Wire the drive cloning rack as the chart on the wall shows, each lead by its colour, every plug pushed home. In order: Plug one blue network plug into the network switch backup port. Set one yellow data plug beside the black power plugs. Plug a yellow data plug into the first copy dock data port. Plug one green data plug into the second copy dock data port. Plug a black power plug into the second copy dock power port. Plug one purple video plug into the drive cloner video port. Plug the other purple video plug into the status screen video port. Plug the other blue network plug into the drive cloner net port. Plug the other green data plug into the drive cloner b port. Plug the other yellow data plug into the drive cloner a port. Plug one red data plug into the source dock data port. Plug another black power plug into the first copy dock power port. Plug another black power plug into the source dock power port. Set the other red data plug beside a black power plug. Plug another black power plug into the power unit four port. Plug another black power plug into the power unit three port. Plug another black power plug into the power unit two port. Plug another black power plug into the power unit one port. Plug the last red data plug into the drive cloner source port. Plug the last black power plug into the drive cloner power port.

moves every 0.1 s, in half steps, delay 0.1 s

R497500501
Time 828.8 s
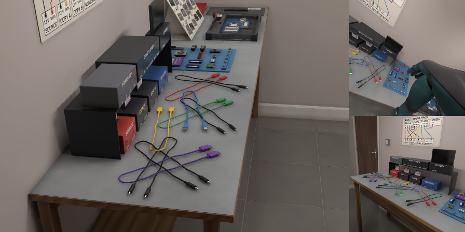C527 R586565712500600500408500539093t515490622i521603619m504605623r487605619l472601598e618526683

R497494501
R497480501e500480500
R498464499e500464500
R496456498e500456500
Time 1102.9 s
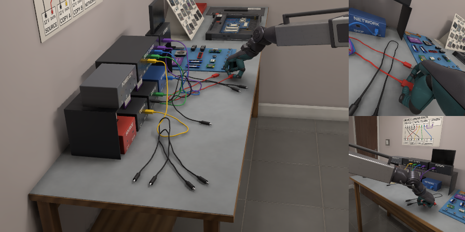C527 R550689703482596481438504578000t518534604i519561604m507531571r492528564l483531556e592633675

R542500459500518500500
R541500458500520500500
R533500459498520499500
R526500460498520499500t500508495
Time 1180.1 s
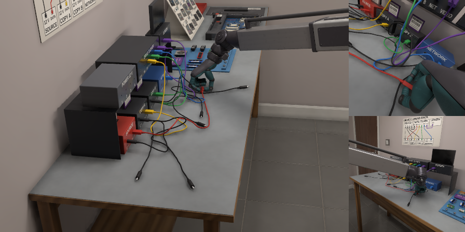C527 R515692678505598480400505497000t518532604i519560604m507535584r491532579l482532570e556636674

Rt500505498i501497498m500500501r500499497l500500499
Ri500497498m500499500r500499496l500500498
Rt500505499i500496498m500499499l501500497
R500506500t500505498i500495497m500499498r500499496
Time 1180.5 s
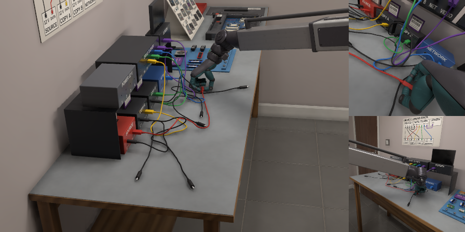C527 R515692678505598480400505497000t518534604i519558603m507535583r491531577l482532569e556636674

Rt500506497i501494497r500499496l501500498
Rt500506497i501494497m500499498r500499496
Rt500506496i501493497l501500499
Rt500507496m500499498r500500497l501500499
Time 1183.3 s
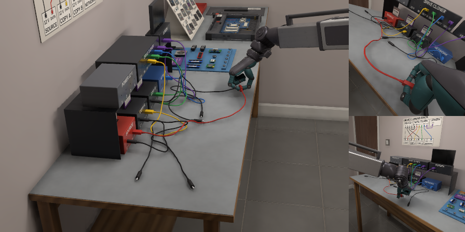C527 R552687663504598479400504496000t517538603i520556604m507532570r492529564l483531557e591631659

R500518500t502512493i503485488m500500499r500500498l501500500
Rt501508496i502488491l501500499
Rt501506497i502490493
hold
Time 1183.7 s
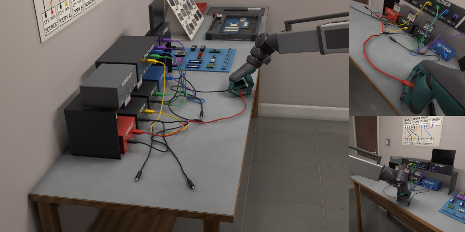C527 R553692663504598479400504496000t517538603i520557604m507532570r492529564l483531556e591635658

Rt501504498i501492495
Rt500502499i501497498r499500500l500500501
Rt500499500i501500500r500500501
Ri501500500
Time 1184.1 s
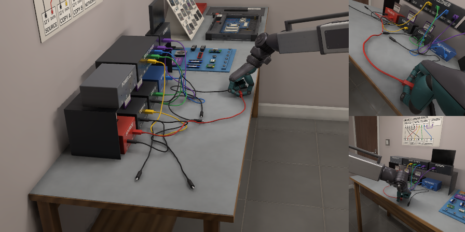C527 R553692663504598479400504496000t518537603i519558604m507532570r492529563l483531556e591635658

Rt500499500i501500500
Rt500499500r500500499
Rt500496501i500502500
Rt500492500i499507500m500501505r500500503l500500504
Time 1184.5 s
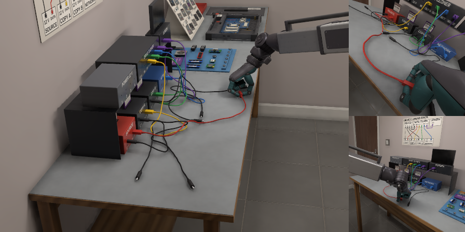C527 R553692663504598479400504496000t517536604i520559605m507532570r492529564l482531557e591635658

Rt500488499i498511500m499501510r500499505
Rt499490501i497511500m499502512r499501509l500500509
Rt499493501i498508500m499502511r499501506
Rt500497501m500503508r499501504l500501508
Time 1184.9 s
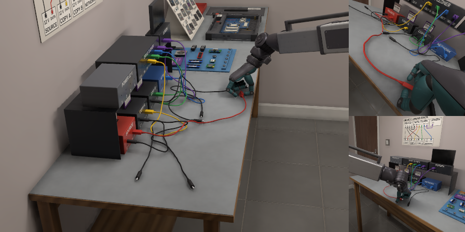C527 R553692663504598479400504496011t517525603i518569605m506533578r492528569l482531561e591635658

Rt500499500m500501503r500501503l500501506
Rm500501503r500501503
Rr500501502
Rr500501502l500501502
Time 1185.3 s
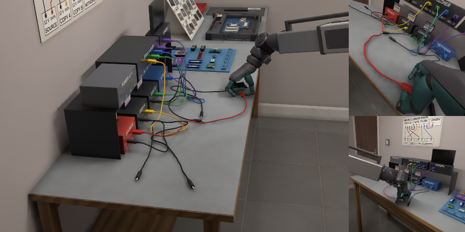C527 R553692663504598479400504496017t517522605i517573605m506535585r492530576l482531569e591635658

Rm500501501
R497498501r500501501
R497494501
R498492499
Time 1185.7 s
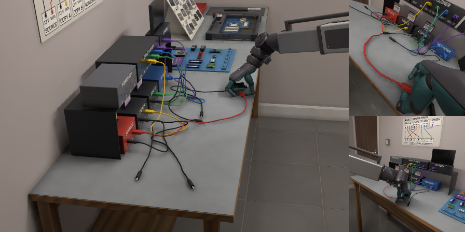C527 R553692663504598479400504496017t517522604i517573605m506536586r492531578l482532570e591635658

R500494500
hold
hold
hold
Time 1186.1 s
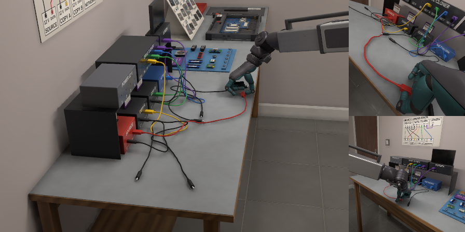C527 R553691663504598479400504496017t517522604i517573605m506536587r492531578l482532570e591634658

hold
hold
R498484499t500504499i500497500
R498468499t500502499i500498499
R500450500t500509498i501491497m500499497r500499497l501500498
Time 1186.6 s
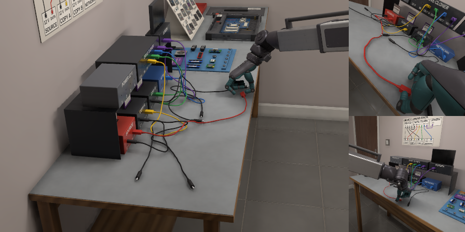C527 R552689663504598479400504496015t517524604i517572605m506536587r492531578l482532570e591633658

R500436500497500501500t500501500i500498500m499500500r500500499l501500501
R500418500t500502499i500497499m500500499l501500500
R498406499497502501500t501508497i501491497m500499497r500499497l501499498
R491398491496502500500t501500501i500500501m500500501r500500501l500500501
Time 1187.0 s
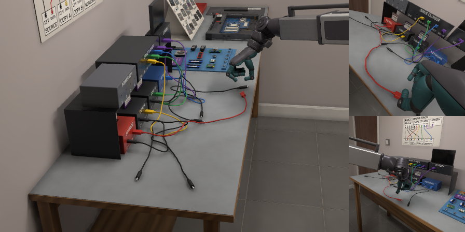C527 R553676663504598479400503496009t517527603i518568604m506536586r492531578l482532570e592621658

R482400479494504499500t501503500i501496500m500499500r500500499l501500500
R460428456491506500500t500495502i499506503m500501503r500501502l500501502
R443458433487508500500
R429482421487508500500i499504501
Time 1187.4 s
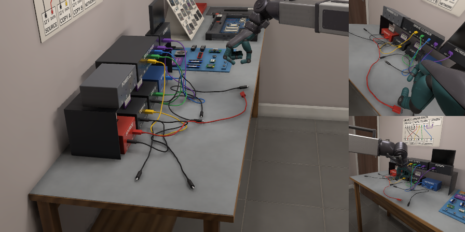C527 R547656656503597474400503500006t518529603i518566605m506535586r492531578l482532570e589605654

R426496417487508500500
R427502415486508501500
R428506418487510502500
R430526428488508501500
